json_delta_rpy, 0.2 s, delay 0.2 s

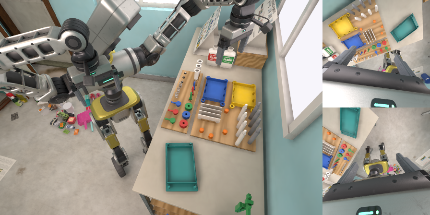R 282 -75 499, 0 0 -100, 0 -100 0, 110. L 376 408 511, 1 1 -100, 5 -100 -1, 110. Base. Camera 737 -102 929, -54 30 -78, 52 85 -4

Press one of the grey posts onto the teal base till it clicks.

{"left": {"position": {"x": -18.1, "y": 30.1, "z": -14.8}, "rotation": {"roll": 1.1, "pitch": -0.8, "yaw": 6.0}}}
